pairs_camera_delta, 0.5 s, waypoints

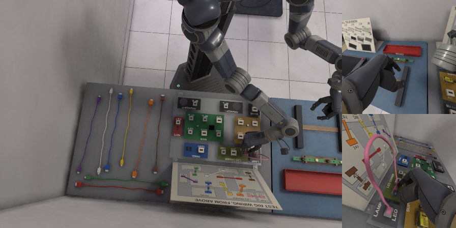R 361 182 1146, -15 64 76, -99 -16 -7, 1, tips 18 35 124, 17 57 126, 7 45 63, -11 43 56, -22 41 51. L 642 -5 1043, -38 42 82, -49 -85 20, 17, tips 15 -24 124, 15 -70 126, 6 -44 74, -10 -40 66, -21 -39 60. Base. Camera 1206, 1 -24 -97

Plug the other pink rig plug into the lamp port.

R: position x=-2 y=+2 z=+10 rotation rx=+0.1 ry=-1.3 rz=-6.7 grip=-1 thumb thumb_x=+0 thumb_y=+28 thumb_z=-13 index index_x=+6 index_y=-32 index_z=-17 middle middle_x=+0 middle_y=+0 middle_z=+0 ring ring_x=+0 ring_y=+0 ring_z=+0 little little_x=+0 little_y=+0 little_z=+0 | L: position x=+0 y=+0 z=+0 grip=+1 thumb thumb_x=+0 thumb_y=+0 thumb_z=+0 index index_x=-1 index_y=+0 index_z=+0 middle middle_x=+0 middle_y=+0 middle_z=+0 little little_x=+0 little_y=+0 little_z=+0 | base forward=+0 left=+0 turn_left=+0.0
